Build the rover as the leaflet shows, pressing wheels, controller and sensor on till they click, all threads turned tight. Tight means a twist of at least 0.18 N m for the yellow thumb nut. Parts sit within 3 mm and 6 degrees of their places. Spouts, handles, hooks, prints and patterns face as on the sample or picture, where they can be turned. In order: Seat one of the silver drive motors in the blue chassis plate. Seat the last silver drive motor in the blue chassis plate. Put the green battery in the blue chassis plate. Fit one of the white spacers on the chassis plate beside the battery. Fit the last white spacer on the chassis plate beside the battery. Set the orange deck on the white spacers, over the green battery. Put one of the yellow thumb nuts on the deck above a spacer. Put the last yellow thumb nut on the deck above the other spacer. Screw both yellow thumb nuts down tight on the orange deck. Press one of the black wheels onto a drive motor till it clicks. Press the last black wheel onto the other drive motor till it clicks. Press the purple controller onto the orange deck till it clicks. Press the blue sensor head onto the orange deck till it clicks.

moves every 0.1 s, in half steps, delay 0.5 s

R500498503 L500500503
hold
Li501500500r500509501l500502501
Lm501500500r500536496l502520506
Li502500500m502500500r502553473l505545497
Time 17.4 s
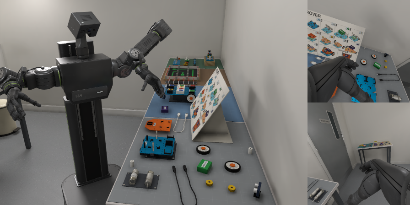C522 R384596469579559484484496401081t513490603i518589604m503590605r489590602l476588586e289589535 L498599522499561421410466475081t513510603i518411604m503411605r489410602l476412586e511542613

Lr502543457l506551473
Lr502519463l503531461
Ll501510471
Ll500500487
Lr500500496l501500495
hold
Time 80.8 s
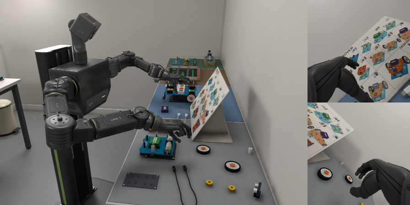C522 R532632477554584499584446499031t512518605i520561605m505561605r492534555l482533550e426603436 L544625609555582485420557521081t513511603i520411604m505411605r491467556l482468550e457596679

B510498513
hold
hold
hold
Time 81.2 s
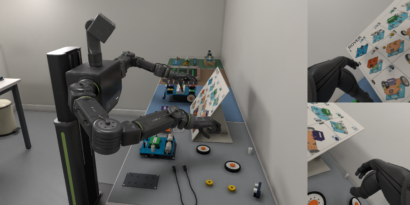C522 R564633487553585508584447513031t512518605i520561605m505561605r492534555l482533550e464603431 L554626620556583495418556508081t513511603i520411604m505411605r491467556l482468550e455596676

hold
hold
hold
hold
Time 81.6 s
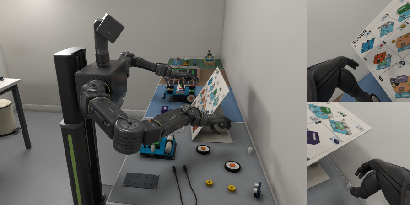C522 R572633493553584511583446518031t512518605i520561605m505561605r492534555l482533550e476602430 L556626625556583498418557503081t513511603i520411604m505411605r491467556l482468550e453596675

R524506492500498500500
R556516485499494506500
R589528478497490512500
R605530476496490521500
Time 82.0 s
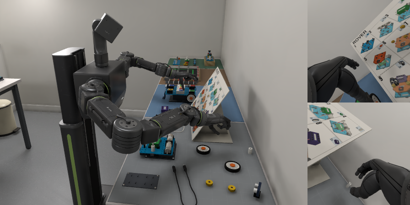C522 R572633493552584511583446517031t512518605i520561605m505561605r492534555l482533550e476603431 L556626625556583498417556503081t513511603i520411604m505411605r491467556l482468550e454596675

R602530476493490528500e584426572 Le503500500
R592522476491492532500e585420586
R578516477490496530500e575450586
R566518481489496528500
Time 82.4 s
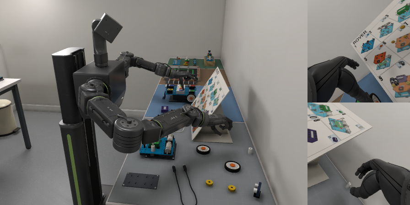C522 R576634492552585511583447519031t512518605i520561605m505561605r492534555l482533550e478603432 L556626625557582498418557503081t513511603i520411604m505411605r491467556l482468550e454596675

R543518490493496520500
R520512497
hold
R499500498498500501500
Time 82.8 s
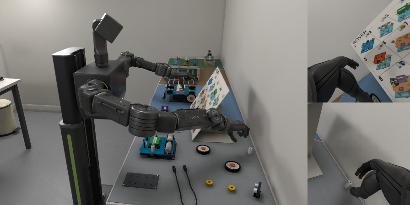C522 R591640489539591512588459525031t512518605i520561605m505561605r492534555l482533550e491593443 L556626625556583498418556503081t513511603i520411604m505411605r491467556l482468550e454596675

hold
hold
hold
R509526516
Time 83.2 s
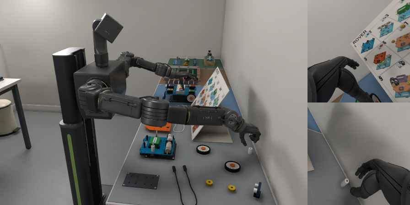C522 R601644486523597508592475529031t512518605i520561605m505561605r492534555l482533550e499593454 L556626625556583498418556503081t513511603i520411604m505411605r491467556l482468550e454596675

R517552530
R517562530
R510552517
R502534503502500499500
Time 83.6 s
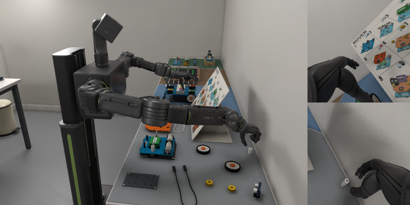C522 R601644486523597507592476530031t512518605i520561605m505561605r492534555l482533550e500593454 L556626625556582498418557503081t513511603i520411604m505411605r491467556l482468550e453596675

R497522500
R496512498
hold
hold
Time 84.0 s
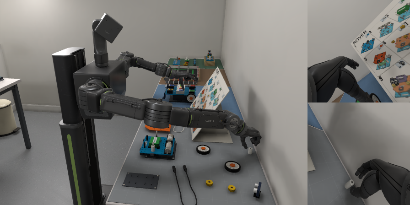C522 R603650489523597507593476530031t512518605i520561605m505561605r492534555l482533550e503598459 L556626625556583498418557503081t513511603i520411604m505411605r491467556l482468550e453596675

Rt500503500i500498500m500498500
Rt500509500i500492500m500492500
Rt500505500i500495500m500496500
Rt501506498m500497499r500500499l500500499
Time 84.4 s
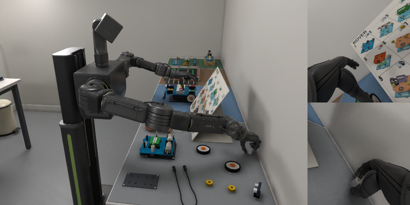C522 R605656490523597508592476530031t512518605i520561605m505561605r492534555l482533550e503601461 L556626625556582498418557503081t513511603i520411604m505411605r491467556l482468550e453596675

Rt500501500i500498500m500498500r500499500l500499500
Rt500503500i500495500m500496500r500499500
Rr500500501l500500501
Rt500504500i500496500m500496500
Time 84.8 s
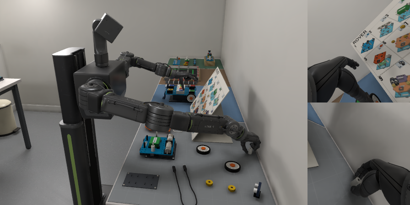C522 R605656490523597508592476530021t512523605i520557605m505556605r492534555l482533550e503602461 L556626625556583498418556503081t513511603i520411604m505411605r491467556l482468550e453596675

Rt500503499m500499499r500501500
Rt500507498i499497499m500497499r500500498l500500498
Rt501511496i499495498m500495498l501500498
Rt501510497r500500497l501500498
Rm500495498l501500498
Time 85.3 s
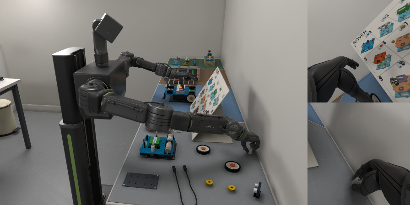C522 R605656490523597508592476530014t513526604i520552605m505553605r492533555l482532550e503601461 L556626625556583498418556503081t513511603i520411604m505411605r491467556l482468550e453596675

Rr500500498
Rr500500498l500500498
Rr500500498l500500498
hold
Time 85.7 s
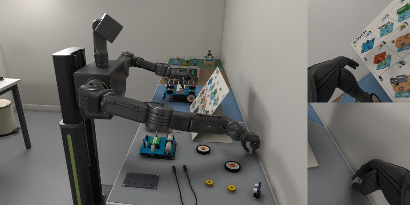C522 R605656490523597508592476530009t513529604i520550605m505551605r492534554l482533549e503601461 L556626625556583498418556503081t513511603i520411604m505411605r491467556l482468550e453596675

Rr500500498l500501498
hold
R494498499
Rr500501498l500501499
hold
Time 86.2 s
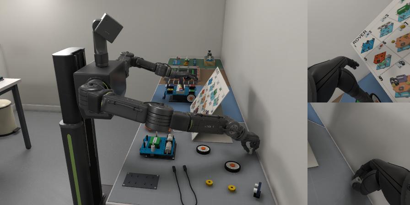C522 R605656490523597508592476530009t513529604i520549605m505551605r492533551l482533545e503601461 L556626625556583498418556503081t513511603i520411604m505411605r491467556l482468550e453596675

hold
R496474498500500497500
R493448500501502494500e495460484
R479428506504504485500r499501499l500501499
R461428512506504475500
R441434522512502469500e450478420
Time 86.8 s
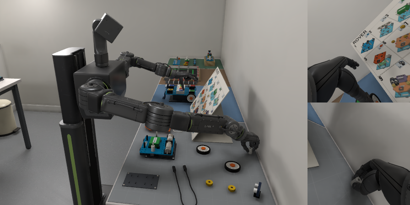C522 R604656490523597508592476529009t513529604i520549605m505551605r492534548l482534543e503601461 L556626625556583498418557503081t513511603i520411604m505411605r491467556l482468550e453596675

R429436528513500468500e438530414 Le503500500
R430436530513502468500
R438438524510504470500
R455454516508504477500
